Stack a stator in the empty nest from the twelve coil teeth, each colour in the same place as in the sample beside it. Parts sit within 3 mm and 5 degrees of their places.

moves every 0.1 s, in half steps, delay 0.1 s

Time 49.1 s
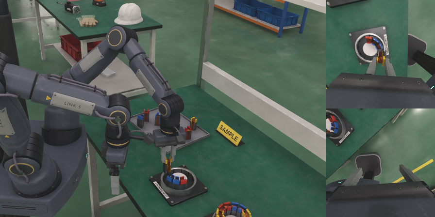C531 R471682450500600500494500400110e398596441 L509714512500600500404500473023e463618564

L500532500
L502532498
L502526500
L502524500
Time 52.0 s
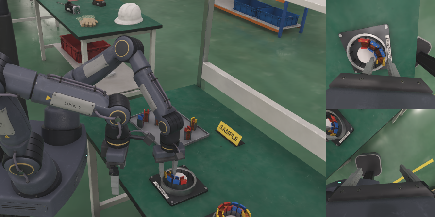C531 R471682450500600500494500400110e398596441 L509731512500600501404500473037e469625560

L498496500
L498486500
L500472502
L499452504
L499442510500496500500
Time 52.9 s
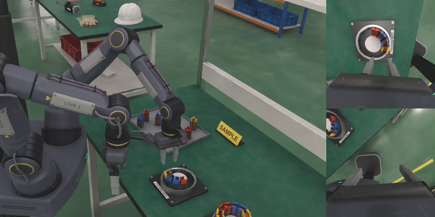C531 R471682450500600500494500400110e398596441 L510720521500600501410500456037e464619565

L507498636500418500500
L507498634500416500500
L509500635500418500500
L509500635500418500500
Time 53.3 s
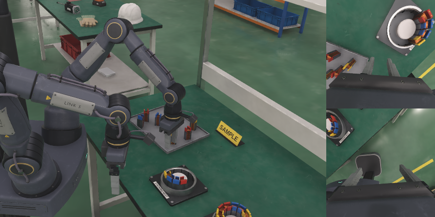C531 R471682451500600500494500400110e398596441 L513720549499600500451500413037e459614577

L507498634502418500500
L507498636502416500500
L509498637500416498500
L509500635500418498500
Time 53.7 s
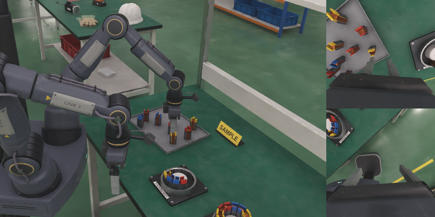C531 R471682451500600500494500400110e398596441 L515720577499600500509500400037e456612585

L509500635500418500500
L507502632500420500500
L507510624500424500500
L507518606502434500500
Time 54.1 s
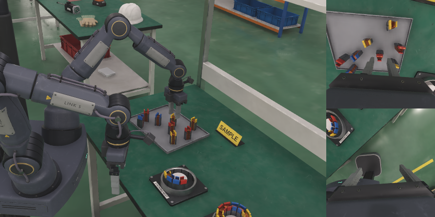C531 R471682451500600500494500400110e398596441 L518721605500600499563500423037e456615593

L504518571502456500500
L501512538500476498500
L498504514500492498500
hold
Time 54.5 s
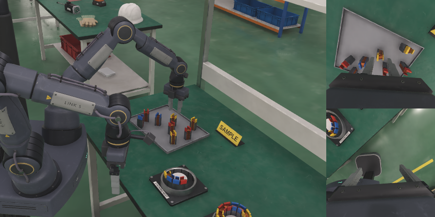C531 R471682451500600500494500400110e398596441 L519724618500600499583500444037e459620597

hold
hold
hold
L498498498
L499498496
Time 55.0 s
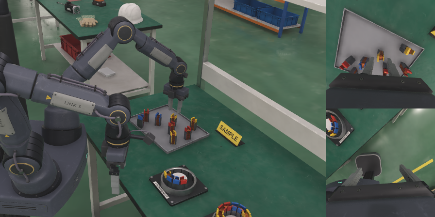C531 R471682451500600500494500400110e398596441 L519724618500600500583500444037e459620597

L499498496
hold
hold
L498508500
L498520500
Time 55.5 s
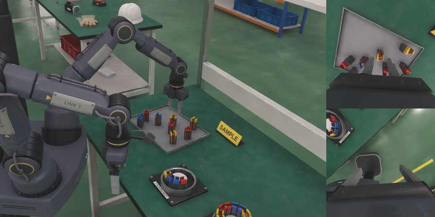C531 R471682451500600500494500400110e398596441 L519724618500600500583500444037e459620597

L498530500500498500500
L498534500
L498528500
L498520500
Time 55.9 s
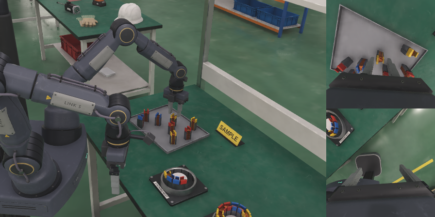C531 R471682451500600500494500400110e398596441 L519730618500600500583500444037e462622597

hold
hold
L498498500
hold
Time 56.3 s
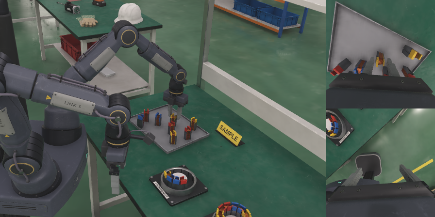C531 R471682451500600500494500400110e398596441 L519733618500600500583500444037e463624598

L498498500500500500463
hold
hold
hold
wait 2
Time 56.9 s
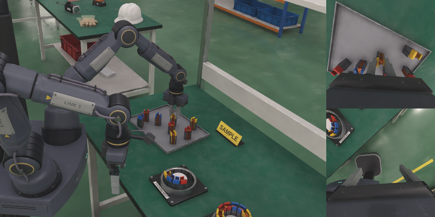C531 R471682451500600500494500400110e398596441 L519733618500600500583500444023e463624598

L498496500
L498486500
L498470500
L498436498
L497406492
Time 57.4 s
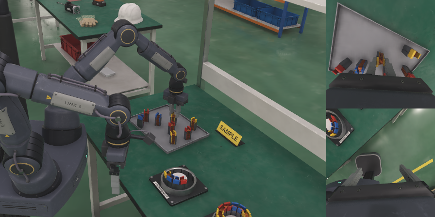C531 R471682451500600500494500400110e398596441 L519730618500600500583500444023e462622597

L497402465500498500500
L493424436500494500500
L491454406500490500500
L490480387500488500500
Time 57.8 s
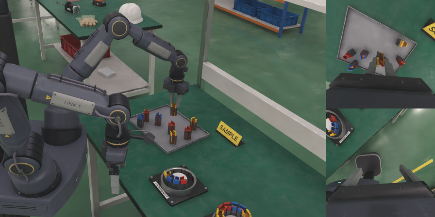C531 R470682451500600500494500400110e398596441 L519713611500600500584500446023e454613593

L488494375500488500500
L487498377500488500500
L488498375500488500500
L487498377500488500500
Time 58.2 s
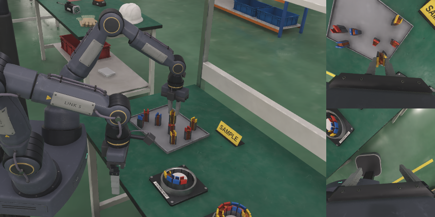C531 R471682451500600500494500400110e398596441 L516711587500600500589500454023e451608583

L488498375498488500500
L488498375498488500500
L488498375500488500500
L488496375500488500500
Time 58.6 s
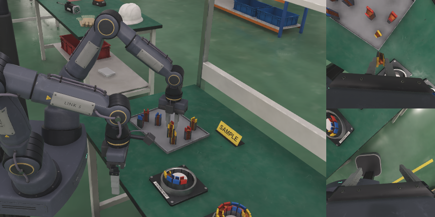C531 R471682451500600500494500400110e398596441 L513711561500600500592500462023e450606571

L489498377500488500500
L488500375498488500500
L488508383498490500500
L490514402498490500500
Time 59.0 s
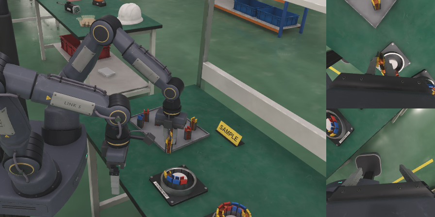C531 R471682450500600500494500400110e398596441 L511711534500600500595500470023e450608557

L492514430
L495508463500496500500
L498502488
hold
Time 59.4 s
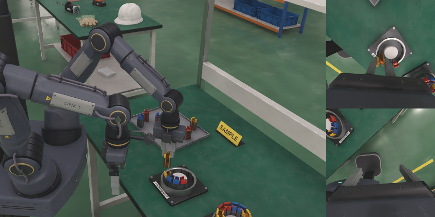C531 R471682450500600500494500400110e398596441 L509714519500600500597500475023e451611547

L498498502
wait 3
L497498504
L499498506
hold
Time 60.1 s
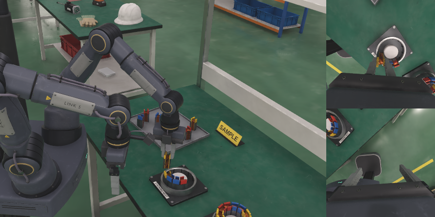C531 R471682450500600500494500400110e398596441 L509714518500600500597500475023e451611547

hold
hold
L498508500
L498518498
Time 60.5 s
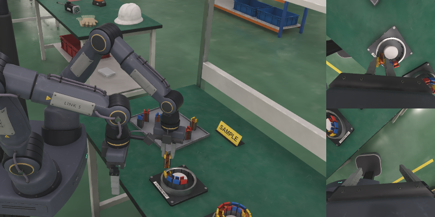C531 R471682450500600500494500400110e398596441 L509714519500600500597500475023e451611547

L498530498
L500532498
L500530500
L500526500
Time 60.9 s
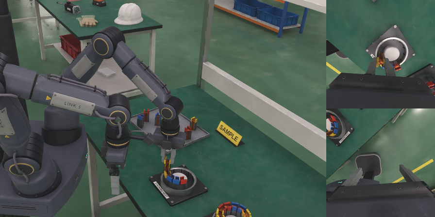C531 R471682450500600500494500400110e398596441 L509721518500600500597500475023e453613545

L500522500
L500520500
L498518502
L498520502
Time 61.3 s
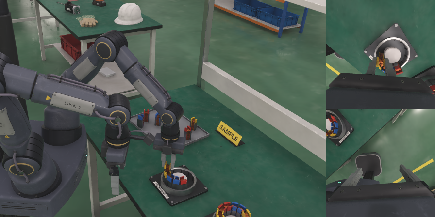C531 R471682450500600500494500400110e398596441 L510726518500600500597500475023e455616544

L498518502
L498518502
L498514502
L498510502
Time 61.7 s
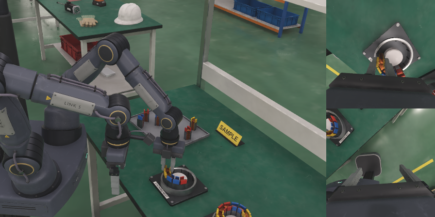C531 R471682450500600500494500400110e398596441 L509731518500600500597500475023e457618543

hold
hold
L498502502498500500514
hold
L498502500500500500500
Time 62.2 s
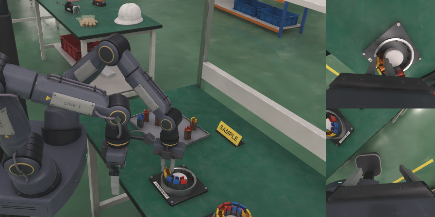C531 R470682450500600500494500400110e398596441 L509731518500600500597500475023e458619542

hold
hold
hold
L500494502
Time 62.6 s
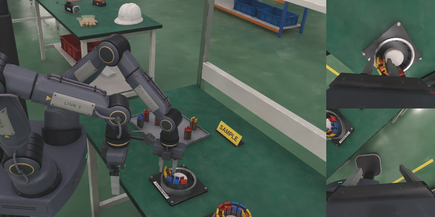C531 R471682450500600500494500400110e398596441 L509732518500600500597500475037e458619542

L500484502
L497470504
L497450506
L494440515
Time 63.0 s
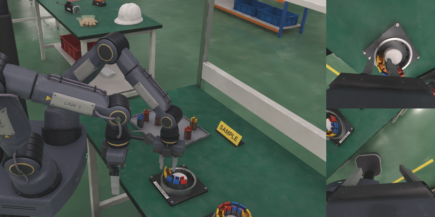C531 R471682450500600500494500400110e398596441 L509728518500600500597500475037e457617543

L488456545500496500500e480468540
L481482580500492500500
L474496611500490500500
L468498627500490500500
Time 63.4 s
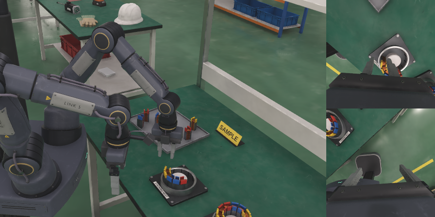C531 R471682450500600500494500400110e398596441 L507720530500600500598500479037e453611551

L465498632500490500500
L467500635500488500500
L467500635500488500500
L467500633502490500500
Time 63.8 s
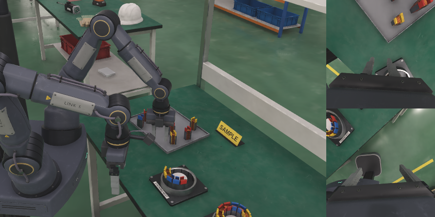C531 R471682451500600500494500400110e398596441 L501720558501600499599499487037e448605566

L467498635502490500500
L465498634502488502500
L465498632500488502500
L465500634500488500500
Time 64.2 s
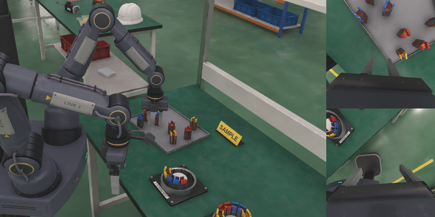C531 R471682451500600500494500400110e398596441 L495720586500600500600500494037e444603580

L467500635500488500500
L467502631502488500500
L470510623502490500500
L473518607502492500500
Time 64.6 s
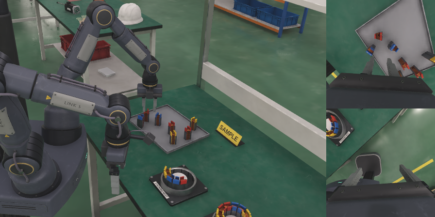C531 R471682451500600500494500400110e398596441 L489721614500600500600500503037e440604592

L479518578500494500500
L488512543500496500500
L496504516
hold
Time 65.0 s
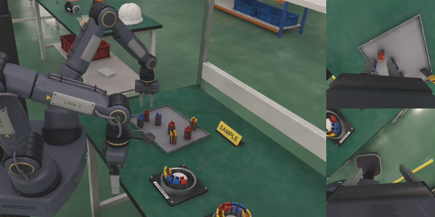C531 R471682451500600500494500400110e398596441 L485724628500600499600500507037e442607599

hold
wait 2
L499500496
hold
hold
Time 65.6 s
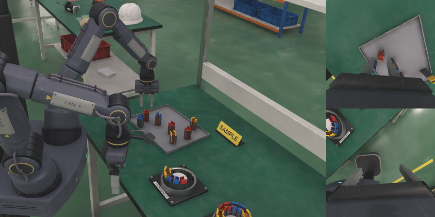C531 R471682451500600500494500400110e398596441 L485724628500600500600500507037e442607599

hold
L498508500
L498518500
L498528500
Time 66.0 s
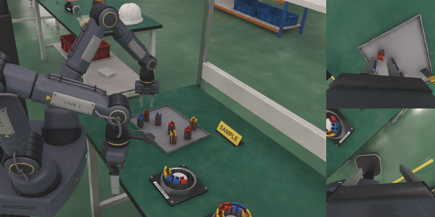C531 R471682451500600500494500400110e398596441 L486726628500600500600500507037e443607599

L498532500
L498528500
L498520500502500498500
hold
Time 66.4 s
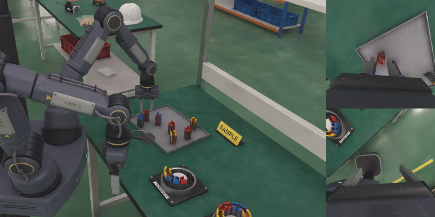C531 R471682451500600500494500400110e398596441 L486732628500600500600500507037e447611600

hold
hold
L498498498500500500463
hold
L498500500
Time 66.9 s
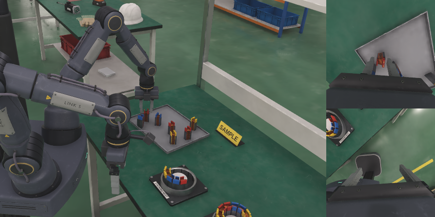C531 R471682451500600500494500400110e398596441 L486733628500600501600500507037e447611600

hold
hold
hold
hold
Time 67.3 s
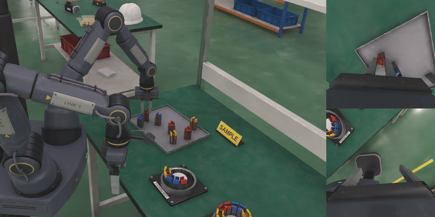C531 R471682451500600500494500400110e398596441 L485733628500600501600500507023e448611600

hold
L498492500
L498480500
L500454498
L501418496
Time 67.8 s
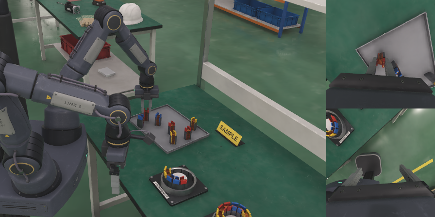C531 R471682451500600500494500400110e398596441 L485731628500600500600500507023e447610600

L507400477500504500500
L518410448500510500500
L530442417500516500500
L542472391500522500500
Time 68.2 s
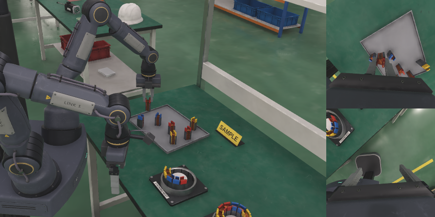C531 R470682451500600500494500400110e398596441 L488713620500600501600500502023e436602595

L549490372500526500500
L550496364500528500500
L549498368498528500500
L549498368498528500500
